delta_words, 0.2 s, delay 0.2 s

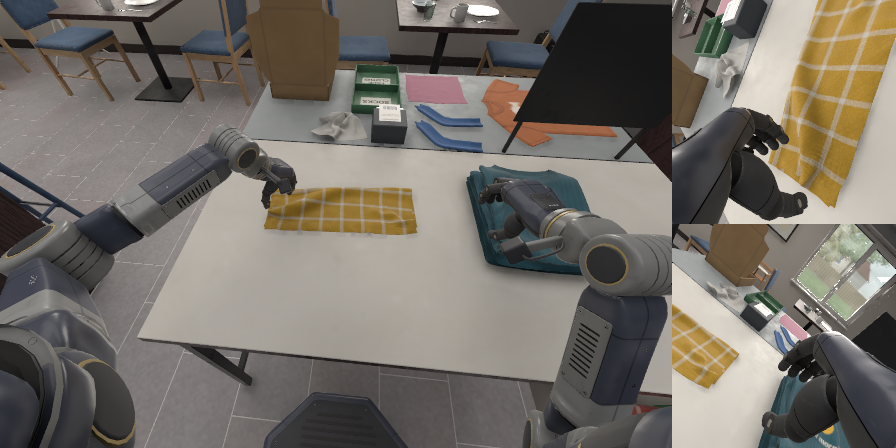R 291 408 337, -3 91 40, -7 -40 91, 52, tips 15 13 124, 21 80 126, 4 80 125, -13 81 122, -27 83 109. L -152 534 506, -22 97 2, -58 -12 -80, 61, tips 15 -9 125, 21 -85 126, 4 -86 125, -13 -86 122, -28 -88 109. Base. Head 5 52. Camera 1429, 0 79 61, 100 0 0

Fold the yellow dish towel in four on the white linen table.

R right 0 open 1t500500500i500501500m500500500r500500500l500501500 L right 49 down 3 near 4 tipnear 6 cw 23 tipright 3 close 1t500500500i500501500m500500500l500500500 B500500500
